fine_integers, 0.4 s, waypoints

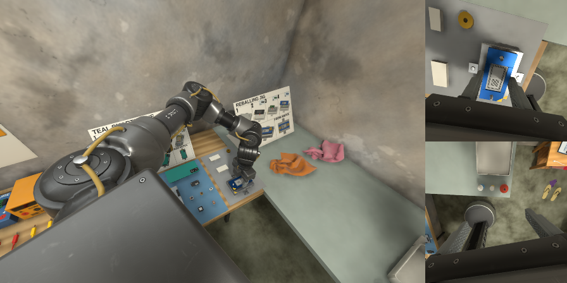R 460 -387 447, 0 0 -100, 0 -100 0, 110. L 503 273 39, 0 1 -100, -29 -96 -1, 49. Base. Head 46 44. Camera 107 59 713, 50 52 -70, 72 -70 0
46008,-38659,44691,-31415,8,2,11000,50296,27293,3880,-30994,4520,20,4914,0,0,0,8013,7692

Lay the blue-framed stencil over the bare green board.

46001,-38667,44691,-31416,9,1,11000,50272,27331,3514,-30999,4512,7,6415,-5,0,-1,8010,7692
